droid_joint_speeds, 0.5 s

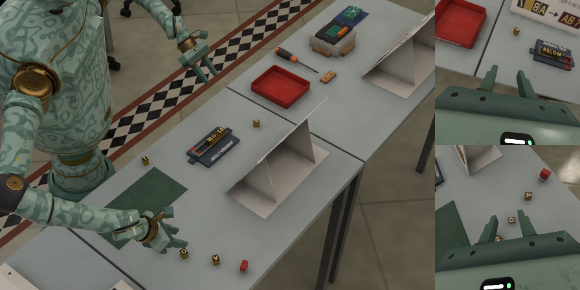R joints 74 81 -99 99 123 -29 -41, 475 -397 97, 51 44 -74, 66 -75 0, 43. L joints 3 69 -24 129 49 -49 43, 430 285 111, 64 -30 -70, -42 -91 0, 42. Torso joints 367. Base. Camera 772 -1331 1474, -13 68 -72, 98 18 -1

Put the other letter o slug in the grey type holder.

[-0.27, -0.17, 0.06, -0.21, 0.21, 0.18, -0.37, 0.61, -0.01, 0.00, 0.00, 0.00, 0.00, 0.00, 0.00, 0.62, 0.000, 0.000, 0.001, -0.001]
